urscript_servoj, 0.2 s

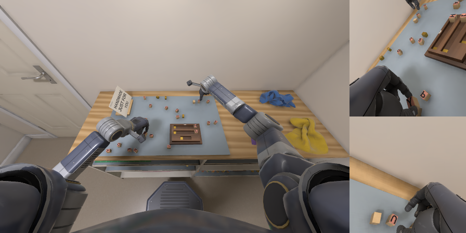R joints 21 63 -71 51 30 -60 50, 696 -188 72, 0 0 -100, 97 -26 0, 16, tips 15 25 124, 15 69 126, 7 44 74, -10 40 66, -21 39 59. L joints 80 45 -104 122 34 -68 17, 402 163 98, -1 0 -100, -90 43 1, 7, tips 15 -30 124, 16 -60 125, 7 -44 67, -10 -40 59, -21 -39 54. Torso joints 662. Base. Head 0 54. Camera 106 1 663, 58 0 -82, 0 -100 0
servoj([0.3656, 1.0937, -1.2401, 0.8897, 0.5227, -1.0457, 0.8693]) # right
rq_move(211) # right
set_thumb([0.015, 0.025, 0.124]) # right
set_index([0.015, 0.069, 0.126]) # right
set_middle([0.007, 0.044, 0.074]) # right
set_ring([-0.010, 0.040, 0.066]) # right
set_little([-0.021, 0.039, 0.059]) # right
servoj([1.4031, 0.7842, -1.8098, 2.1231, 0.6012, -1.1849, 0.2946]) # left
rq_move(237) # left
set_thumb([0.015, -0.030, 0.124]) # left
set_index([0.016, -0.060, 0.125]) # left
set_middle([0.007, -0.044, 0.067]) # left
set_ring([-0.010, -0.040, 0.059]) # left
set_little([-0.021, -0.039, 0.054]) # left
set_torso([0.662])
set_base([0.000, 0.000, 0.0000])
set_head([-0.0009, 0.9508])

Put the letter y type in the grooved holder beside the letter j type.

servoj([0.3673, 1.0932, -1.2403, 0.8925, 0.5223, -1.0462, 0.8698]) # right
set_index([0.015, 0.069, 0.125]) # right
set_middle([0.006, 0.044, 0.073]) # right
set_ring([-0.010, 0.041, 0.066]) # right
set_little([-0.022, 0.039, 0.059]) # right
servoj([1.1165, 0.5932, -1.7459, 2.1212, 0.2743, -1.3806, 0.5605]) # left
rq_move(255) # left
set_thumb([0.016, -0.042, 0.120]) # left
set_index([0.018, -0.049, 0.121]) # left
set_middle([0.007, -0.044, 0.065]) # left
set_ring([-0.010, -0.041, 0.058]) # left
set_little([-0.021, -0.040, 0.053]) # left
set_base([0.000, 0.000, 0.0002])
set_head([-0.0021, 0.9502])
